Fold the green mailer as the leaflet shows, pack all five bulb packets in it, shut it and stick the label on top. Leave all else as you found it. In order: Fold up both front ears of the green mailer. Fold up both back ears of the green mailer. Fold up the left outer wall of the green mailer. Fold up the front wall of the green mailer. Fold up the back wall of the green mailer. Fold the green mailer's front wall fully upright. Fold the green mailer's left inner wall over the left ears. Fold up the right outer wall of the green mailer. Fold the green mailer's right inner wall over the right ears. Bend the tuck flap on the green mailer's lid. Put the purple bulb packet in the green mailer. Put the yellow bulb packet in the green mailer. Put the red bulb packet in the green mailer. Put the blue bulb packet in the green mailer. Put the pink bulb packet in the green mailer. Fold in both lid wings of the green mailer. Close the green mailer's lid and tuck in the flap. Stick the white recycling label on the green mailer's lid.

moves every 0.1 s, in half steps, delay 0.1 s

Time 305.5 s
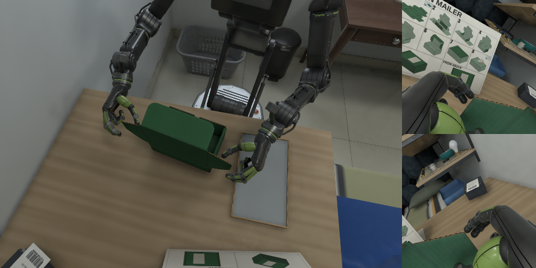C563 R441658336552542426418500442047t515518624i523579625m506579625r490540565l479539559e447657459 L522660303410542485483500599045t515481624i524421625m507421625r490460565l479461559e609663390

Rt500503500i500495500m500496500 Lt500497500i500505500m500504500l500500501
Rt500504500i500495500 Lt500496500i500505500m500505500
Rt500505500i500495500m500494500 L502498501t500495500i500505500
Rt500504500i500495500m500495500 Lt500496500i500505500m500505500
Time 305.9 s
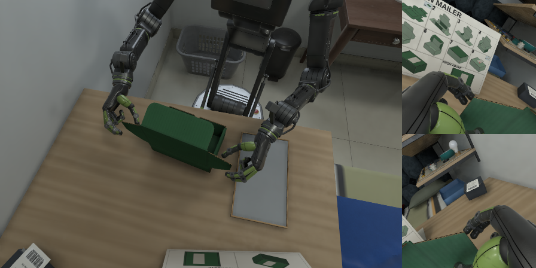C563 R441658336552542426418500442043t515518624i524576625m506576625r490540566l479539560e447657459 L522660303411542485483500599042t515481624i524424626m506424625r490460566l479461560e609663390

Ri500495500m500496500 Li500505500m500505500
Rt500503500i500494500m500495500 Lt500497500i500505500m500505500
Rt500503500i500495500m500495500 Lt500497500i500505500m500505500
Rt500503500i500494500m500495500 Lt500496500i500505500m500505500
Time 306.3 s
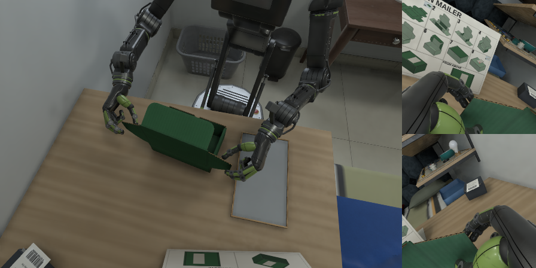C563 R441658336552542426418500442034t515522624i524570626m506571625r490540566l479539560e447657459 L522660303411542485483500599033t515478624i524430625m506429625r490460566l479461560e609663390

Rt500504500i500494500m500495500 Li500506500m500505500
Ri500494500m500495500 Lt500496500i500506500m500505500
Rt499504500i500494500m500495500 Lt500496500i500506500m500505500
Rt499504500i500494500m500495500 Lt500496500i500506500m500505500
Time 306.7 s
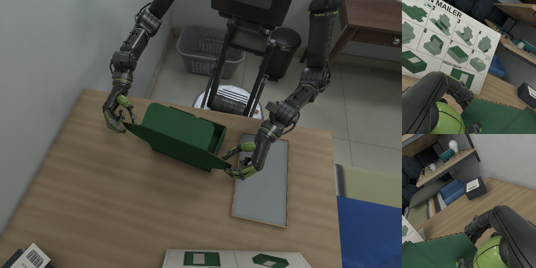C563 R441658336552542426418500442023t516526624i524563626m506564625r490540566l479539560e447657459 L522660303411542485483500599023t515474624i524437626m506435625r490460566l479461560e609663390

Rt500504500i500494500m500495500 Lt499496500i500506500m500505500
Rt500504500i500494500m500495500 Lt499496500i500506500m500505500
Rt500504500i500494500m500495500 Lt500495500i500506500m500505500
Rt500504500i500494499m500495500 Lt500495500i500506500m500505500
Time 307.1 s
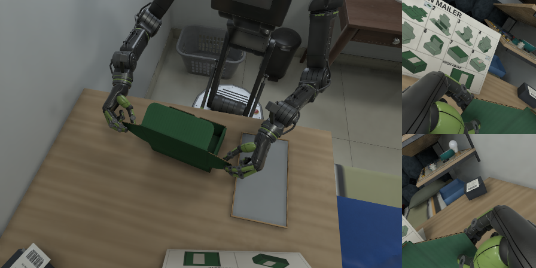C563 R441658336552542426418500442011t515531624i524555626m506558625r490540566l479539560e447657459 L522660303411542485483500599010t515468624i524445626m506442625r490460566l479461560e609663390

Rt500504500m500495500 Lt500495500m500505500
Rt500505500i500498500m500495500 Lt500499500i499502499m500505500
Rt500504499i499498499m500499499l500500499 Lt501494498i498506498m500502499r500500499l500500499
Rt501509497i498495498m499497498r500500498l500500498 Lt502487496i498508497m500503498r500500497l500500497
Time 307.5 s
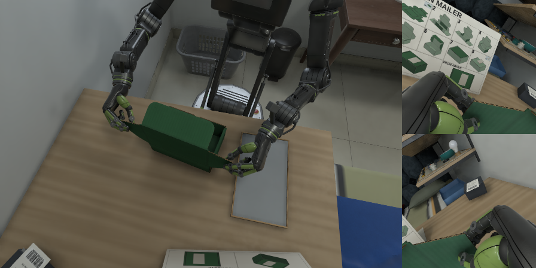C563 R441658336552542426418500442004t515533625i525552626m507552626r490540566l479539560e447657459 L522660303410542485483500599005t515467625i524447626m506448626r490460566l479461560e609663390

Rt502515494i497491496m499495496r500500497l501500497 Lt503481493i498508496m499504496l501500497
Rt502515495 Lt503481493i498506497r500500497
Rt502515495m500493496r500500497l501501497 Lt502482494i498505498m500502499r500500497l501499497
Rm500494497r500500497
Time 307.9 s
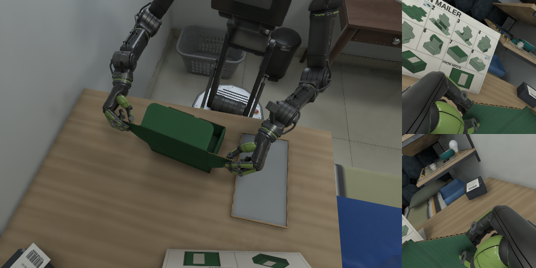C563 R441658336553542426418500442000t515536624i523549625m506552624r490540563l479539557e447657459 L522659304410542485484500599001t515467624i523451625m505450623r490460563l479461557e609663390

Rl501501498 Lr500500497
Rr500500497l500500498 Lr500499497l500500498
hold
Rr500501497l500500498 Li499504498r500499497l500500498
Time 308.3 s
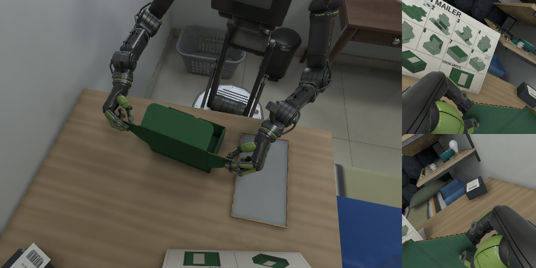C563 R441658336553542426418500442000t515536624i523550625m507552624r490540560l479540554e447657459 L522659304410542485484500599001t514467624i523451625m506450623r490459559l479460554e609663390

R503498504 L503500504
R518498522500510500500t501514495r500501498l500501498 L506498528500488500500
R533496541500522500500 L508498551500476500500r500499499l500499499
R547496545499532502500 L502498563500468500500e455548578
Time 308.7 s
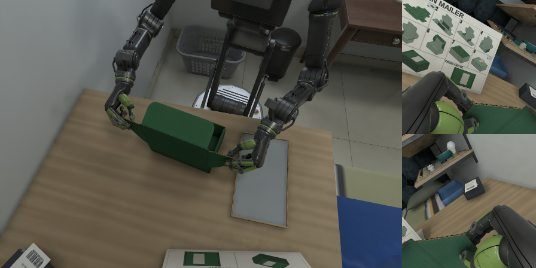C563 R444659340547543423414500448000t514537623i523549625m507553625r490541557l478541552e452662463 L523660308412543478476500597000t514465624i523452625m506449624r490459557l479460552e606668396

R553494537497536501500t502512496m499492497r500501499l500501499 L494496562499464502500i500502499m499503498l500499499e447538572
R556496526498538499500 L482498558499462502500m499504498r499499499l500499499e444528564
R558498518498538499500e607538486 L475502555499460502500i499504498e443518552
R560502514500538500500e587524487 L469504554500462500500e445512540
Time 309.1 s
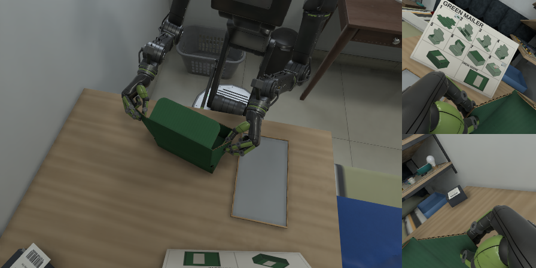C563 R452659346527543414405500470000t514538623i523550625m506553625r490542557l478542551e470672463 L522660318420543458454500589000t516464624i524450626m506451623r490458556l478458551e599673407

R561506512500536500500e569516487 L467508553500464500500i498506497m500501499e449506531
R560514510499532497500e558510491 L468516551500468500500e460502522
R555526511498526499500i498491497m499493496r500501499e542506501 L471528550502476501500e476502517
R539538520e504504520 L485540544502490501500t498485494m500501499r500499500e512502504
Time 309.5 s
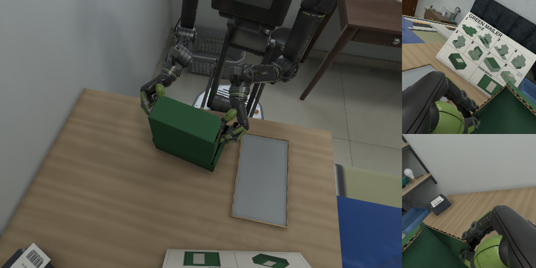C563 R463661350502542409400500498000t516537624i524551626m506550624r490542556l478542551e486676462 L517662328435542436430501572000t517465624i524448626m506450623r490457556l478458551e588675415

R523546525i498491497m500496498e468502538 L498550539e545502491
R514554525501496498500e456498543 L505558531e560500478
R510556521e471498539 L505558522503508499500e557496475
R506538510503494499500e489500526 L503538513e538496483
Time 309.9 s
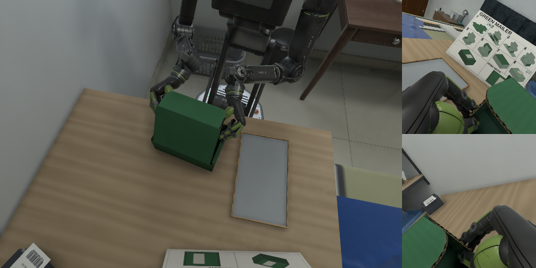C563 R465670355501541409400499499000t516536624i525552626m507551625r490543556l478542551e481676469 L518671334436541435429501571001t515464624i524447626m506450623r490457556l478458551e595675413

R505516503e497500510 L499516506e515498492
Re496500503 L494506504
R503506499
hold
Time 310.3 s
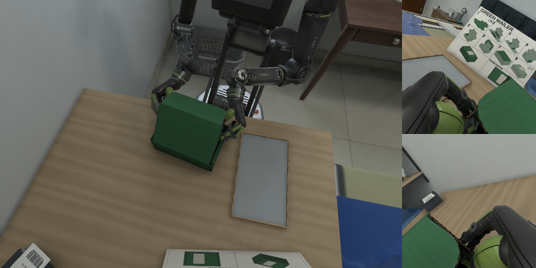C563 R466673356501542409400499498001t517536624i525552626m507551625r490543556l478542551e480676472 L519674335435541436430501572001t515464624i524447626m506450623r490457556l478458551e600674411

Rt499513496m499496498
R500500500500500500500
hold
Rt499513495i496489495m500497498
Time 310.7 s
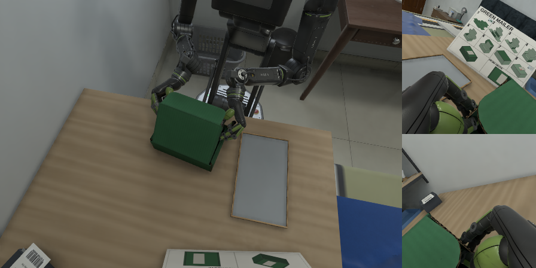C563 R465673356500541409400499499000t516536624i525552626m506550625r490543556l478542551e481676472 L519674335435541436430501572000t515464624i524447626m506450623r490457556l478458551e600674411

hold
hold
R499498502500500500500
R499498502
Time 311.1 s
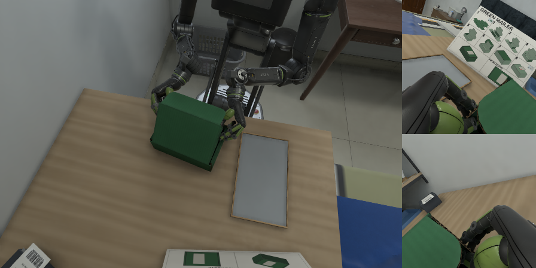C563 R465673356500541409400499499000t516536623i524552626m506551624r490543556l478542551e481676472 L519674335435541436430501572000t515464624i524447626m506450623r490457556l478458551e600674411

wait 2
Rt499508498i498493498m500498500 Lt500486495i498509496m500501500
Rt500501500i500499500m500499500
Rt500498500i500502500m500502500
Rt500497500i500504500m500504500
Rt500492500i500510499m500512500r500499501l500499501
Rt500489500i500514498m500515500r500499502
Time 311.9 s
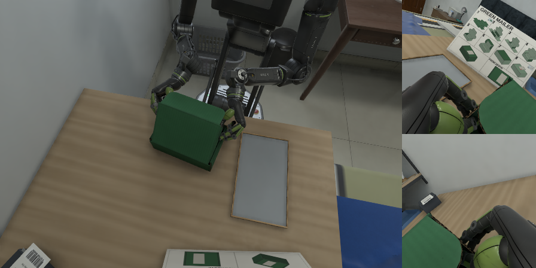C563 R465673356500541409400499500005t516534624i525555626m507553625r490543556l478542551e481676472 L519674335435542437431501572000t515464623i524448626m506450623r490457556l478458551e600674411

Rt500494500i500516498r500498506l501498505
R500498500i499508499r500499504l501499504
Ri499501501m500502501r500497504l501498504
Ri499496501r500498503l500500504
